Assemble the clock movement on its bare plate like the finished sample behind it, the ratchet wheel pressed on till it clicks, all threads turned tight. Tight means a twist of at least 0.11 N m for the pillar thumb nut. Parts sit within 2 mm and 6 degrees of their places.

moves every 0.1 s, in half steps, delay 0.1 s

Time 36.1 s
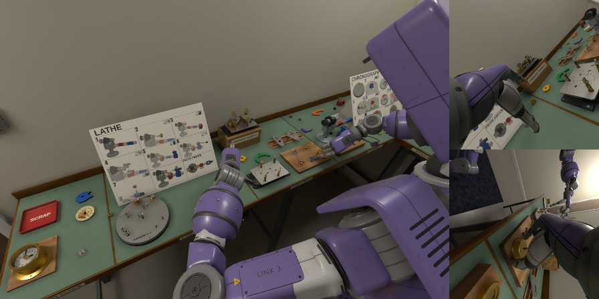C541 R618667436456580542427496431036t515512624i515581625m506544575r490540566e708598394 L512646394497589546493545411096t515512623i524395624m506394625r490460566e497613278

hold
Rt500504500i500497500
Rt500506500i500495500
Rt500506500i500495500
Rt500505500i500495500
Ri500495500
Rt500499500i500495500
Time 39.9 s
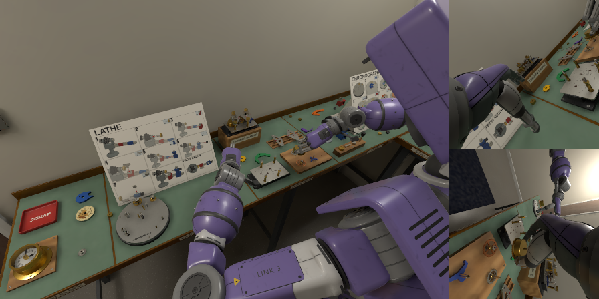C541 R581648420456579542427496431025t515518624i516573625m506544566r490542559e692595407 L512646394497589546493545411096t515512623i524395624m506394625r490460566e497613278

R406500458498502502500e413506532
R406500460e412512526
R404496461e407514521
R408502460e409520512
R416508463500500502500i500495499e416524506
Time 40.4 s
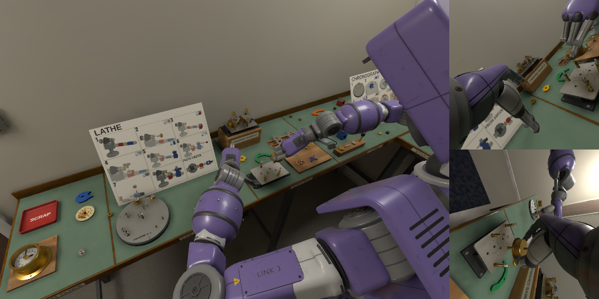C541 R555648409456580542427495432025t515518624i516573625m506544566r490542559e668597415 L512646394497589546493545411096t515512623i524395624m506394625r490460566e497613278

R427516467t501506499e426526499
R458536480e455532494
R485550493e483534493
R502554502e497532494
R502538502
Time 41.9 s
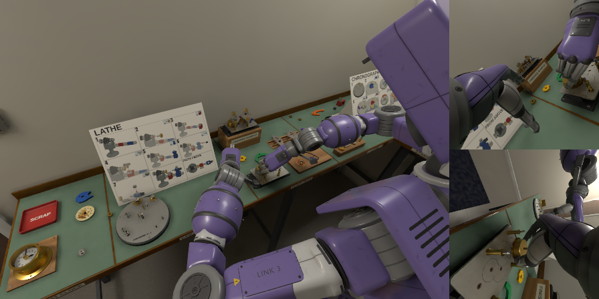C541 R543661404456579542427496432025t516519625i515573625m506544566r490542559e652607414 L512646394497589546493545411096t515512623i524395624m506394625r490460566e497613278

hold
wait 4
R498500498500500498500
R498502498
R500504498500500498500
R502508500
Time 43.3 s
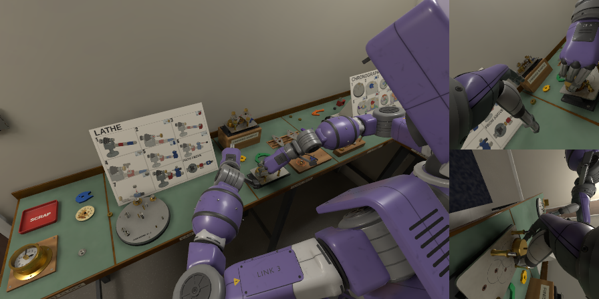C541 R543664404458580543427498432025t516519625i515573625m506544566r490542559e651608414 L512646394497589546493545411096t515512623i524395624m506394625r490460566e497613278

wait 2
R500500500t499503500i500497500
Rt501500500i500499500
Rt500499500i500501500
Rt500498500i500502500
Rt500498500i500503500
Rt500497500i500503500
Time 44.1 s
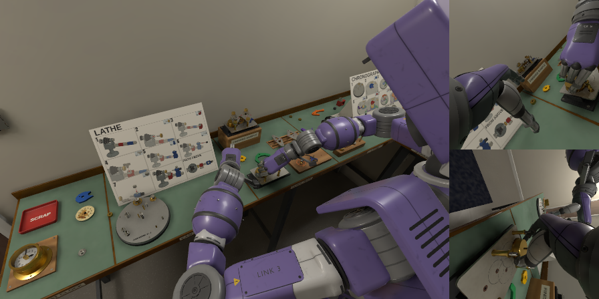C541 R543664404458580543427498432028t516516625i515575625m506544566r490542559e650609414 L512646394497589546493545411096t515512623i524395624m506394625r490460566e497613278

Ri500503500m500500502r500499502
Ri500503500m500500505r500499504
Rm500500506r500499505
Rm500500505r500499505
Rm500500503
Rm500500502
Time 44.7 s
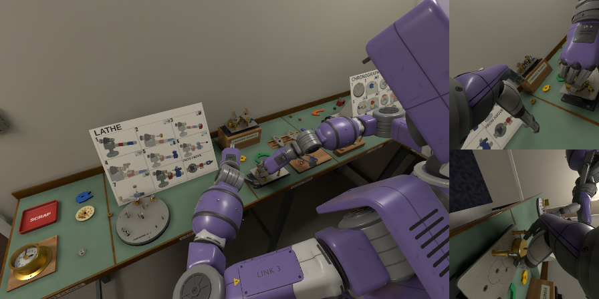C541 R543664404458580543427498432032t516514625i515579625m506544573r490540565e650609414 L512646394497589546493545411096t515512623i524395624m506394625r490460566e497613278

hold
Rm500500501
hold
R500484500t499506500i500494500
R500458500t499512500i500489500
R513444511500502500500t500512500i500488500
R537448529500506500500t500512500i500488500
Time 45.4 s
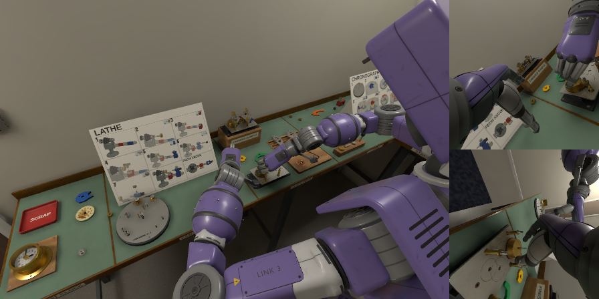C541 R543658404458580543427498432022t515521625i515572625m506543574r490540566e651606415 L512646394497589546493545411096t515512623i524395624m506394625r490460566e497613278

R561462547498510502500t500502499i500498499
R576482561498512502500t500506498i501494498m500500498r500500498
R585498569498514502500t500503500i500497500m500500501r500500501e586478492
R587502570498514502500t500502500i500498500m499500500r500500501
R585500569496514502500t500503500i500497500m500500498r500500498
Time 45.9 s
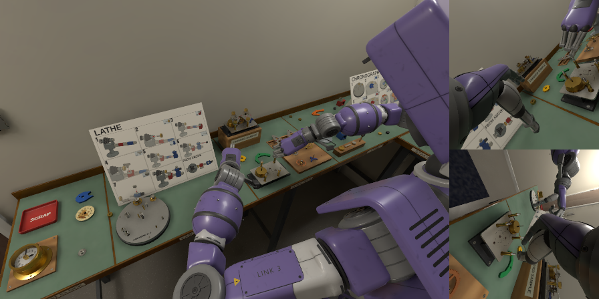C541 R562652419461580546420496440008t515531624i516563625m506543574r490540565e669599415 L512646394497589546493545411096t515512623i524395624m506394625r490460566e497613278

R585500569496514500500t500501500i500500501m500500501r500500501
R582500567498514500500t500502500i500499500m500500501r500500501
R578502565498512502500t500504499i500497499m500500499r500500499
R563514552498510502500t500501500i500498500m500501500r501500500
R535532527t500504499i500495499m500500498r500500498
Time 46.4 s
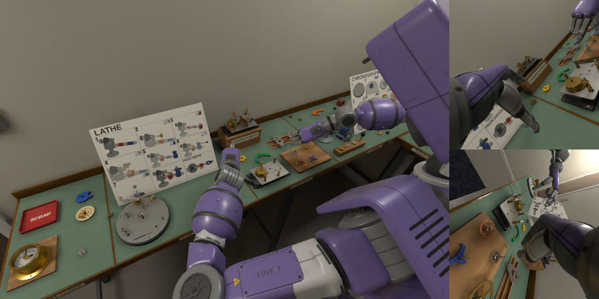C541 R584652437465580549413493451003t515534624i516560624m506544573r490540565e688596409 L512646394497589546493545411096t515512623i524395624m506394625r490460566e497613278

R511534507m500500497r500500497
R500518502t500498501i500502501m500500501r500500501
hold
R500500500m500500502r500500503
Rm500500501
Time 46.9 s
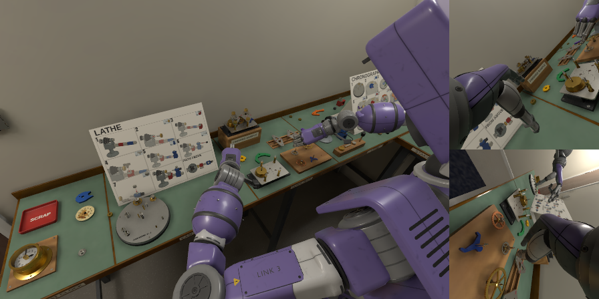C541 R587657439466580549413493451005t515533624i516561626m506544574r490540566e690598408 L512646394497589546493545411096t515512623i524395624m506394625r490460566e497613278

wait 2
R500514498
R500528498e492504503
R500532498
R500524500
R500516500
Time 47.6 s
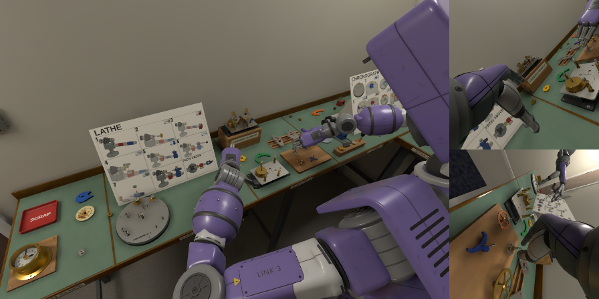C541 R587662439466580549413493452005t515532625i516561626m506544574r490540566e689599408 L512646394497589546493545411096t515512623i524395624m506394625r490460566e497613278

hold
hold
hold
Rt500506500i501494500
hold
Rt500506500i501493500
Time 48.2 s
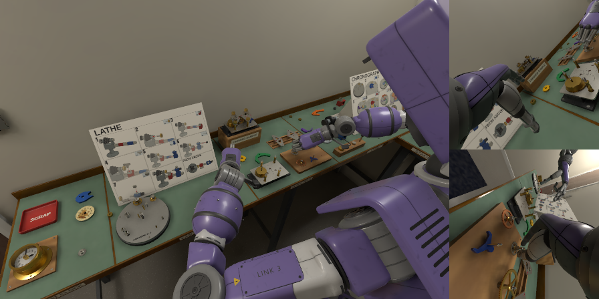C541 R587664439466580549413493451002t515534625i516559626m506544574r490540566e689600408 L512646394497589546493545411096t515512623i524395624m506394625r490460566e497613278

Rt500506499i500493499
Rt500506500
Rt500503499i500496499r500500499
Rm500500499
Rm500500498r500500498
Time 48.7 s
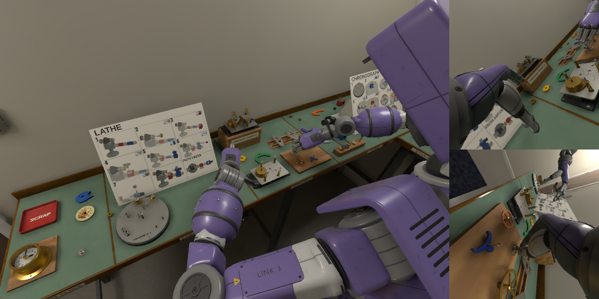C541 R587664439466580549413493451000t515538625i516555626m506544574r490540566e689600408 L512646394497589546493545411096t515512623i524395624m506394625r490460566e497613278

hold
R500494500
R500484498
R500470500
R500460500
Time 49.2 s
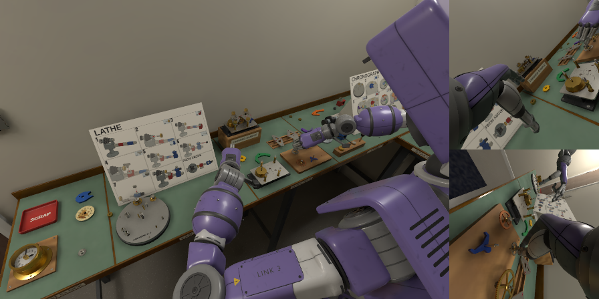C541 R587662438466580549413493451000t515538625i516554626m506544572r490540564e689600408 L512646394497589546493545411096t515512623i524395624m506394625r490460566e497613278

R500450500
R500438500
R500440500
R500452500
R500470500
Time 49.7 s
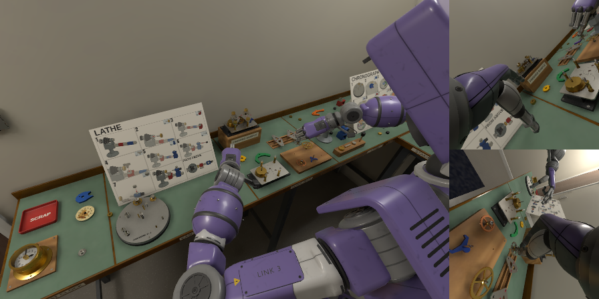C541 R587647438466580549413493451000t515538625i516554626m506544572r490540564e692595407 L512646394497589546493545411096t515512623i524395624m506394625r490460566e497613278

R500488500
R500498500
hold
hold
hold
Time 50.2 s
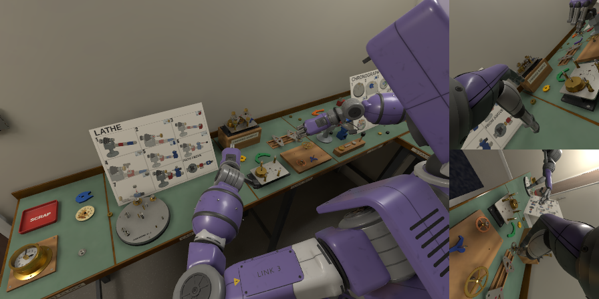C541 R587645438466580549413493451000t515538625i516554626m506544572r490540564e692593407 L512646394497589546493545411096t515512623i524395624m506394625r490460566e497613278

R482500480e489492507
R462500459
R442500441500500502500
R433500430500498504500
R429500422498498504500
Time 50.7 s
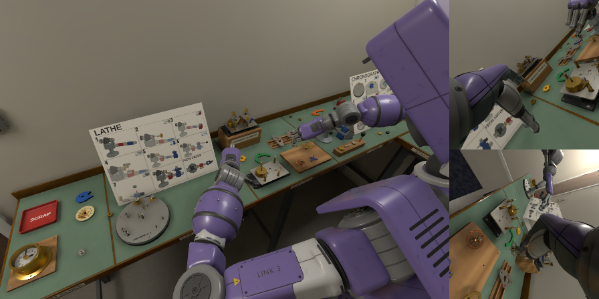C541 R577645429465580549413492451000t515538625i516554626m506544572r490540564e688593410 L512646394497589546493545411096t515512623i524395624m506394625r490460566e497613278

R431502422498498504500
R431506426
R438514433498498504500
R462534459
R486554483
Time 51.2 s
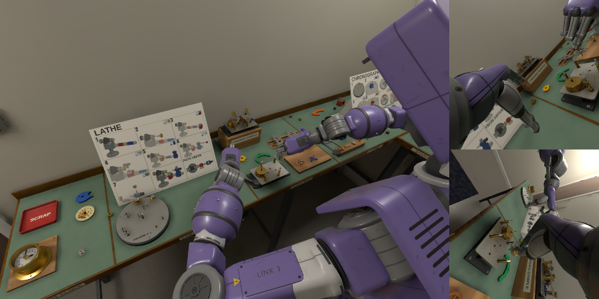C541 R560647410462579547414489450000t515538625i516554626m506544572r490540564e672602414 L512646394497589546493545411096t515512623i524395624m506394625r490460566e497613278

R500554498
R502542502
R500522500
hold
hold
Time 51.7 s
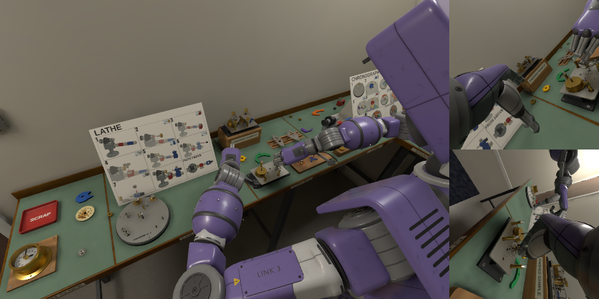C541 R559658409461579547414488450000t515538625i516554626m506544572r490540564e670610412 L512646394497589546493545411096t515512623i524395624m506394625r490460566e497613278

hold
hold
R500502502
R500504502498500502500
R502504502
R500506502
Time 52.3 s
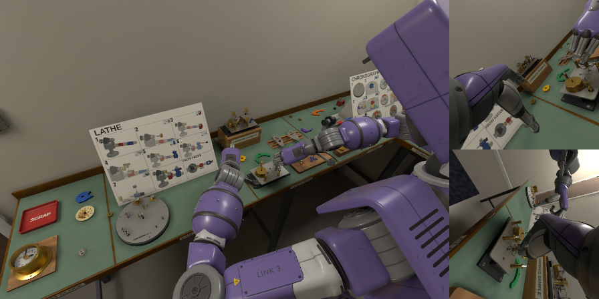C541 R559658409461579547414488450000t515538625i516554626m506544572r490540564e670610412 L512646394497589546493545411096t515512623i524395624m506394625r490460566e497613278

R500506500e498498500
R500508498e498498500
hold
hold
hold
